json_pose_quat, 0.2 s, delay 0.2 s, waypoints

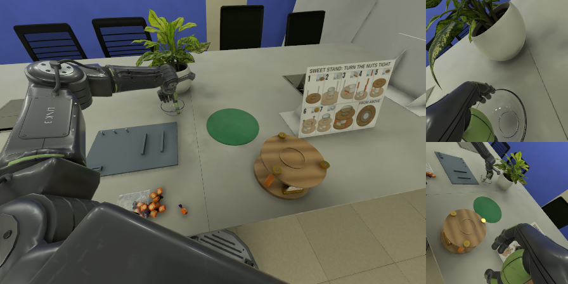R 424 -319 344, -2 -2 -100, 51 86 -3, 36, tips 15 21 125, 23 72 125, 6 73 125, -10 40 66, -22 39 60. L 604 432 61, -1 0 -100, -64 -77 1, 96, tips 17 19 119, 21 -112 121, 4 -107 124, -13 -105 121, -28 -102 103. Base. Head 20 50. Camera 95 26 511, 60 22 -77, 34 -94 0
{"right": {"position": [0.424, -0.319, 0.344], "rotation": [0.009, -0.264, -0.965, 0.011], "gripper": 0.036, "thumb": [0.015, 0.021, 0.125], "index": [0.023, 0.072, 0.125], "middle": [0.006, 0.073, 0.125], "ring": [-0.010, 0.040, 0.066], "little": [-0.022, 0.039, 0.060]}, "left": {"position": [0.604, 0.432, 0.061], "rotation": [0.003, 0.941, -0.340, -0.005], "gripper": 0.096, "thumb": [0.017, 0.019, 0.119], "index": [0.021, -0.112, 0.121], "middle": [0.004, -0.107, 0.124], "ring": [-0.013, -0.105, 0.121], "little": [-0.028, -0.102, 0.103]}, "base": [0.000, 0.000, 0.000], "head": [0.351, 0.879]}

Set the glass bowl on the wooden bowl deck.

{"right": {"position": [0.423, -0.320, 0.344], "rotation": [0.006, -0.262, -0.965, 0.011], "index": [0.023, 0.073, 0.126], "ring": [-0.010, 0.040, 0.065], "little": [-0.021, 0.039, 0.060]}, "left": {"position": [0.559, 0.378, 0.133], "rotation": [0.002, 0.872, -0.489, -0.006], "thumb": [0.015, 0.009, 0.121], "index": [0.020, -0.097, 0.126], "middle": [0.004, -0.103, 0.125], "ring": [-0.013, -0.102, 0.123], "little": [-0.028, -0.102, 0.104]}, "head": [0.351, 0.873]}
